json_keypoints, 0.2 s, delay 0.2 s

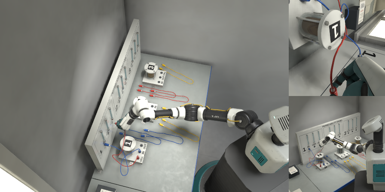R 583 -633 189, 44 -65 -62, 64 71 -29, 3, tips 13 34 124, 17 58 126, 7 45 63, -10 43 56, -22 42 51. Base. Camera 822 134 1762, -26 -46 -85, -86 51 -1
{"arm": {"points": [530.3, -554.4, 263.5, 575.7, -640.9, 192.8, 590.3, -624.8, 186.1], "thumb": [12.7, 33.7, 124.3], "index": [17.3, 57.5, 126.1], "middle": [6.7, 45.1, 62.7], "ring": [-9.9, 43.4, 55.7], "little": [-22.1, 41.9, 50.9]}, "base": [0.0, 0.0, 0.000]}

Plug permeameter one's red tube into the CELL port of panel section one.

{"arm": {"points": [547.6, -558.3, 262.6, 586.4, -647.3, 191.4, 600.4, -634.3, 185.5], "thumb": [14.8, 47.6, 120.2], "index": [18.9, 43.3, 120.9], "middle": [6.7, 44.9, 63.0], "ring": [-10.1, 43.1, 55.5], "little": [-21.6, 41.6, 51.0]}}
